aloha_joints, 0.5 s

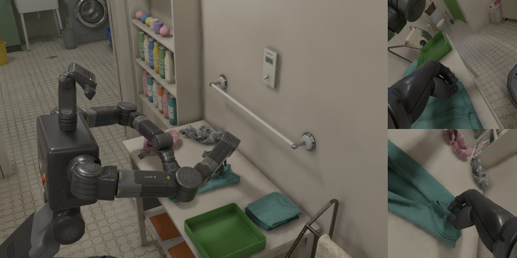R joints 84 15 -70 53 93 -71 -62, 636 -53 776, 10 -9 -99, 0 100 -9, 14, tips 15 34 124, 22 62 126, 4 64 126, -13 65 123, -29 66 110. L joints 81 23 -88 105 81 -47 -11, 401 -86 766, 0 -10 -99, 0 99 -10, 8, tips 15 -37 124, 22 -59 126, 4 -61 126, -13 -62 123, -29 -66 111. Torso joints 182. Base. Camera -72 -1310 1841, 37 78 -50, 90 -44 -2
[1.422, 0.406, -1.531, 1.835, 1.405, -0.827, -0.200, 0.08, 0.015, -0.037, 0.124, 0.022, -0.059, 0.126, 0.004, -0.061, 0.126, -0.013, -0.062, 0.123, -0.029, -0.066, 0.111, 1.463, 0.270, -1.220, 0.917, 1.626, -1.246, -1.075, 0.14, 0.015, 0.034, 0.124, 0.022, 0.062, 0.126, 0.004, 0.064, 0.126, -0.013, 0.065, 0.123, -0.029, 0.066, 0.110, 0.182, 0.000, 0.000, 0.000]

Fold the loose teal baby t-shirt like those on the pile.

[1.492, 0.351, -1.566, 1.813, 1.402, -0.960, -0.130, 0.30, 0.015, -0.025, 0.124, 0.021, -0.069, 0.125, 0.004, -0.069, 0.125, -0.012, -0.068, 0.122, -0.028, -0.070, 0.109, 1.407, 0.281, -1.144, 0.917, 1.689, -1.195, -1.141, 0.36, 0.015, 0.022, 0.124, 0.021, 0.071, 0.125, 0.004, 0.071, 0.125, -0.013, 0.072, 0.122, -0.028, 0.074, 0.109, 0.182, 0.000, 0.000, 0.000]
